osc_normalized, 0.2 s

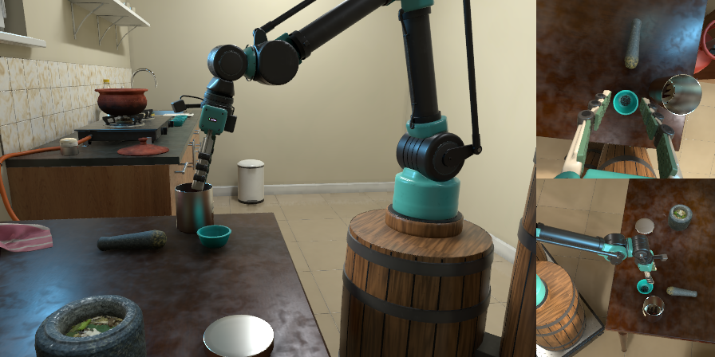R 549 463 166, 17 18 -97, 65 -76 -2, 56. Camera -112 1059 385, 60 -76 -24, -78 -62 0

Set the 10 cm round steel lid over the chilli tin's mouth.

[-0.249, 0.154, -0.039, 0.036, -0.022, 0.110, -0.18]
